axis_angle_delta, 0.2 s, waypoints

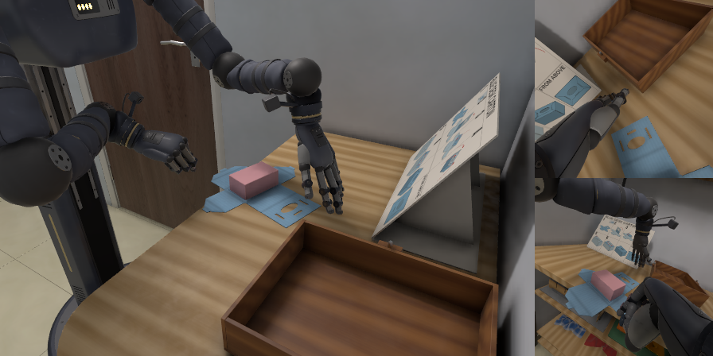R 270 34 69, 31 36 -88, 95 -3 32, 0, tips 21 44 80, 17 48 125, 6 43 74, -10 40 66, -22 39 60. L 533 27 81, -39 6 -92, -85 35 38, 32, tips 63 -99 77, 26 -141 101, 4 -151 104, -17 -138 104, -38 -119 90. Base. Camera 698 -604 478, -30 81 -51, 94 34 0

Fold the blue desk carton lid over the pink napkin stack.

right position: 0.0 0.0 0.0; thumb: 0.0 0.0 0.0; index: 0.0 0.0 0.0; middle: 0.0 0.0 0.0; ring: 0.0 0.0 0.0; little: 0.0 0.0 0.0
left position: 0.0 0.0 0.0; gripper: 2.0; thumb: -0.4 0.7 0.6; index: -0.7 2.4 1.7; middle: -0.1 2.9 1.5; ring: 0.1 1.2 0.7; little: -0.1 0.4 0.2
base: 0.0 0.0 0.0
